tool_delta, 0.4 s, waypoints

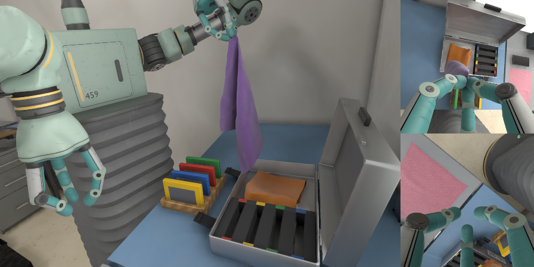R -231 212 313, 0 100 0, 29 0 96, 22, tips 0 -19 146, 17 10 146, -17 9 147. L 76 -22 633, 37 85 -37, 17 -46 -87, 0, tips 0 7 146, 9 -4 147, -6 -2 147. Base. Camera 1204, -4 35 93, 99 11 0

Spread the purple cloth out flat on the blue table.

R500499500500500500501t500499500i500500500m500500500 L499501500500500500499t500490494i486507492m516507490 B500501555
